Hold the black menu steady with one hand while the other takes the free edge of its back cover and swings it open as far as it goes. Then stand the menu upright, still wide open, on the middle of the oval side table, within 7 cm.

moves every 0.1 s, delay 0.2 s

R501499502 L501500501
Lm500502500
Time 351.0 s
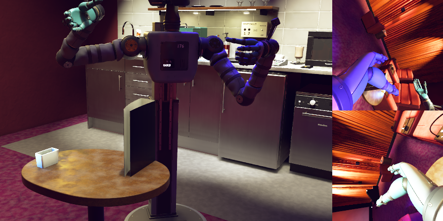C513 R434488526547483413424543451096t515488623i521606624m504606625r487607622l472604602e396534609 L556515553403487479484473595096t515512623i521394624m504394625r487393622l472396602e584573619

Li498500500m500519499r500511501l500502501
Li496500500m500544485r500542494l502524507
Li495500500m502555462r502563467l506554496
Lm502540457r503550448l507560468
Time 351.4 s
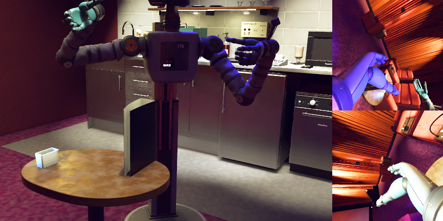C513 R434488527546483413424543451096t515488623i521606624m504606625r487607622l472604602e396533609 L556515552403487479484473595096t515512623i520394624m504407625r487401622l472398603e584573619

Li498500500m502517470l505538455
R500500501 Ll501511465
Lm500501494l500500486
Li500501500m500500495r500499495l500499494
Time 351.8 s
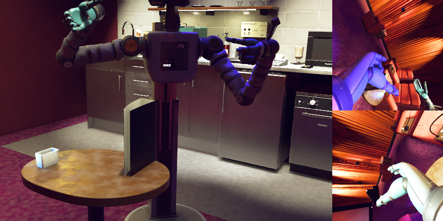C513 R434488527546483413424543451096t515488623i521606624m504606625r487607622l472604602e396533609 L556515552403487479484473595071t515512623i516395624m506456580r490460572l479463570e584573619

R501502502500500496500t500506501i500494501m500494500r500494500l500496502 L499499501500501500500t500494501i500506501
R501506501501501491500t500511501i500489501m500488500r500488500l500491504 L496498499501503501500t500489501i500511501
R501510500503502485500t500512501i500488501m500488500r500488500 L494497497502505501500t500488501i500514501
R501513500504503480500t500513500i500488500m500488500r500488500 L492496496503506501500t500487500i500514500
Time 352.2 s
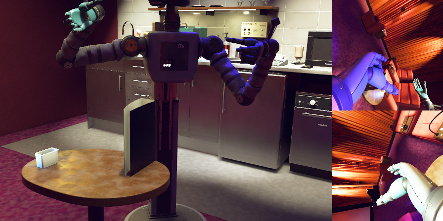C513 R434489526545481413426547451095t515492624i521601625m504603625r488603622l472602604e396534609 L556515552403487481485473595066t515509624i516399625m506457574r490460567l478461560e584573618

R502515500504504477500t500512500i500489500m500488500r500488500l501495503 L490496495503506501500t500488500i500513500
R503516500504504476500t500512500i500489500m500488500r500488500l501490503 L489496495503507502500t500487500i500513500
R504517501504504476500t500512500i500489500m500488500r500488500l500485502 L489496495502507502500t500487500i500512500
R505517501504504476500t500511500i500489500m500488500r500488500l500485501 L489496495502507501500t500489500i500512500
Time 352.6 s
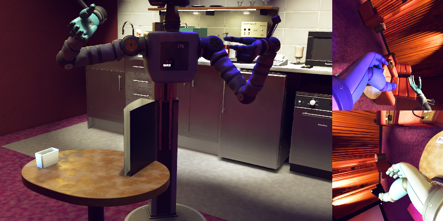C513 R434495525534474410442570458063t515508624i521585626m504586625r488586622l472593607e396535608 L552513550402486489494468595041t515492624i516417625m506457574r490460566l478461560e584570614

R505517500505504476500t500509500i500488500m500488500r500488500l500488500 L489496495501507501500t500491500i500512500
R505517500505505476500t500509500i500488500m500488500r500489500l500487500 L488497495501506501500t500491500i500509500
R506517501505505476500t500509500i500494500m500495500r500495500l500495500 L488498495501506501500t500491500i500505500
R507517501505505476500t500499500m500499500r500496500l500495500 L488498495501507501500t500496499i500506499
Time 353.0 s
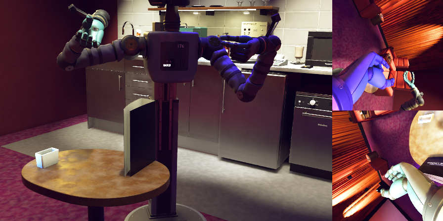C513 R435503525517471406470590467035t515520624i521571626m504571625r488571622l472575609e397536606 L546512547401484499505466594020t515479624i516432625m506457574r490460566l478461560e583567609

R508517501506506476500t501511497i500492498m500496499 L488498496500506500500t501483495i502520494m500500497r500500497l501499498
R509518501506506476500t500502500i500498500m500497500 L488498496500506500500t500497500i499500500m500499500r500501500l501500500
R509518502506506477500t501509498i500496499m500498499 L487499496500506500500t501490498i501507498m500500499r500500499l500500499
R510518502506506477500t501518494i500491497m500495498 L487499495499506500500t499505502i498489503m500500502r500500501l500500501
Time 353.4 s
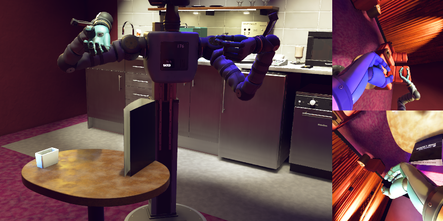C513 R437511524499477403503597477020t515529623i521563625m504565625r488566622l472568609e399538603 L541511545402483509514465593000t516466622i517447623m506457573r490460565l479461559e581564605

R511517502506507477500t500501500i500499500m500499500 L487500496498506500500
R512518502507507477500t499493502i500505501m500502501 L487500496498506499500
R513518502507507477500t499488504 L487501496498506499500e490494490
R514517503508507477500i500504501 L486501496498505499500i500499500e492494491
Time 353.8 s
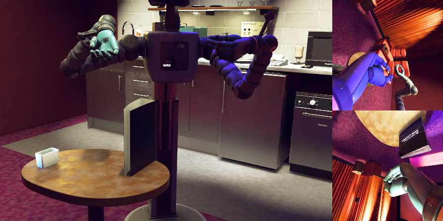C513 R441520525483490402535592484008t516538622i521559624m504562624r488565622l472568609e403543598 L534511543403483519524466591007t515468624i515438625m506456575r490460566l479461560e578562601

R515517503508507477500 L486501496497505498500e499492494
R515517503508508478500 L487501497497505498500e500491494
R516517504509508478500 L487502497497505498500e499491494
R517517504509508478500e508506494 L486503496496506497500e499490494
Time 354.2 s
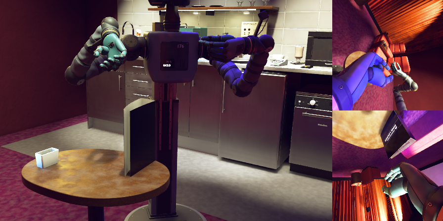C513 R447528525472510405564576489021t515529624i521565626m504565625r488565622l472568609e408549593 L528512541405487528531469590008t515470624i515437625m506456575r490460566l479461560e575559598

R518517504510508479500e505503496 L486504496495505497500e499490493
R518517505511508479500e510508494 L485503496495505497500e498490493
R520516505511508479500e515512493 L485504496494505496500e498489492
R521516505511508479500e510508495 L486505496494505495500e499487493
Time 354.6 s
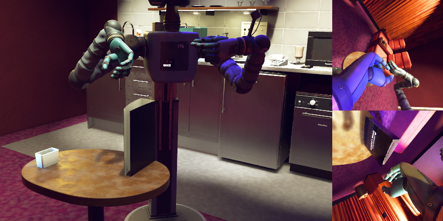C513 R454537527467535412584553490021t515528625i521565626m504565625r488565622l472568609e413552590 L521514538407493537537473589008t515470624i515437625m506456575r490460566l479461560e575555595

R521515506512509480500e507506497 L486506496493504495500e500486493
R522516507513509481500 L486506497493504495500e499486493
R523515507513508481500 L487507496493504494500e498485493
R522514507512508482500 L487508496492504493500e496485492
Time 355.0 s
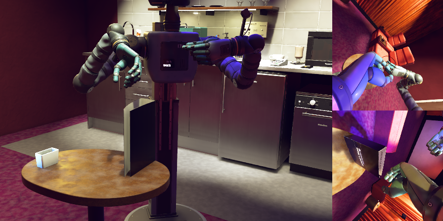C513 R463546529471560425595527485021t515528625i521565626m504565625r488565622l472568609e417556588 L515517536410504544542479588008t515470624i515437625m506456575r490460566l479461560e575550592

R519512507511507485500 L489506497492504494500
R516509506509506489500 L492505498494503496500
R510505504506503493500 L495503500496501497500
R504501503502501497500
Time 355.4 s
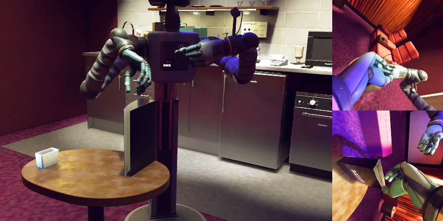C513 R472553532481578441597507477021t515528625i521565626m504565625r488565622l472568609e424562586 L509520534414517548546485587008t515470624i515437625m506456575r490460566l479461560e573544589

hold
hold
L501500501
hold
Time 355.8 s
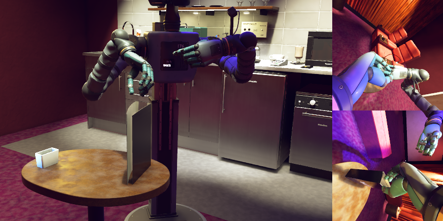C513 R474553533483581444597503475021t515528625i521565626m504565625r488565622l472568609e426563586 L508521534415520548546486588008t515470624i515437625m506456575r490460566l479461560e572543588

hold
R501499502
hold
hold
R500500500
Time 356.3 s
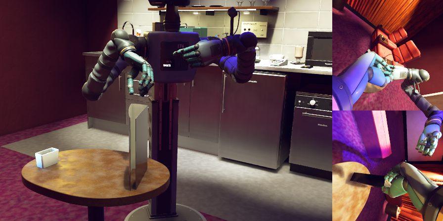C513 R474553533483581444597503475021t515528625i521565626m504565625r488565622l472568609e426563586 L508521533415520548546486588008t515470624i515437625m506456575r490460566l479461560e572543588

R499500493499496500500
R498499486498493500500
R497499481498491500500
R496500479497490500500
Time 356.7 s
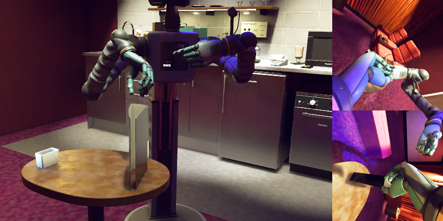C513 R474554532484581443597503478021t515528625i521565626m504565625r488565622l472568609e426563586 L508521534415520548546486588008t515470624i515437625m506456575r490460566l479461560e572543588

R495500477497489500500
R495499476497489500500
R496499477497489500500
R497500478497489500500
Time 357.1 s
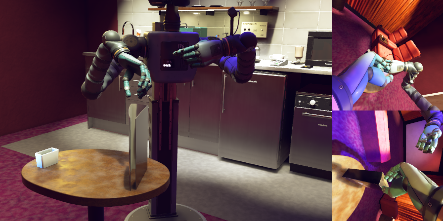C513 R473554522494579439600502493021t515528625i521565626m504565625r488565622l472568609e426561585 L508521533415520548546486588008t515470624i515437625m506456575r490460566l479461560e572543588

R497500480497490500500
R497500484497492500500
R499504492
R500510499499499500500
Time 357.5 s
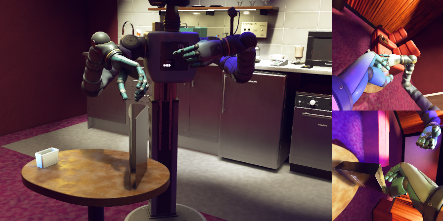C513 R471554511504576436600502509021t515528625i521565626m504565625r488565622l472568609e427558581 L508521533415520548546486588008t515470624i515437625m506456575r490460566l479461560e572543588

R500515501
R500518501
R501518501
R501516502t500504500i500497500m500497500r500497500l500497500
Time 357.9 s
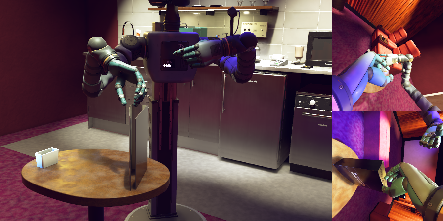C513 R471558508507575434599502513021t515528625i521565626m504565625r488565622l472568609e427559582 L508521533415520548546486588008t515470624i515437625m506456575r490460566l479461560e572543588

R501511502t500506500i500494500m500495500r500495500l500495500
R501508502t500506500m500495500r500494500l500495500
R501505502t500505500i500494500m500495500r500494500l500495500
R501503501t500505500i500494500m500495500r500494500l500495500
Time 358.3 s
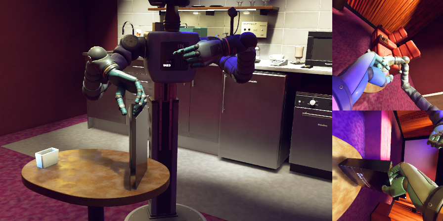C513 R471565508507575434599502513016t515532625i521562626m504563625r488563622l472565609e427562585 L508521533415520548546486588008t515470624i515437625m506456575r490460566l479461560e572543588

R501502501t500505500i500494500m500495500r500494500l500495500
Rt500505500i500494500m500495500r500494500l500495500
Rt500502500m500495500l500495500
Rt500504499i500496499m500499500r500495500l501494500
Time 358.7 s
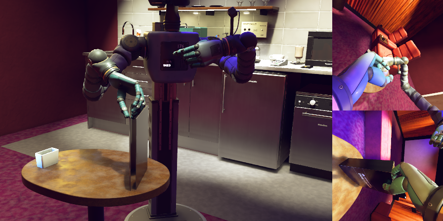C513 R471567508507575434599502513003t515538625i521555626m504556625r487555622l472558609e427563586 L508521533415520548546486588008t515470624i515437625m506456575r490460566l479461560e572543588

R500500501t501509497i499494497m500499499l501494500
Rt502515494i499492496m500499498
Rt502517493i499491496m500498498r501497498 L500500501
R501496502500499500500t501515494i499490496r501496498 L497499499499499497500
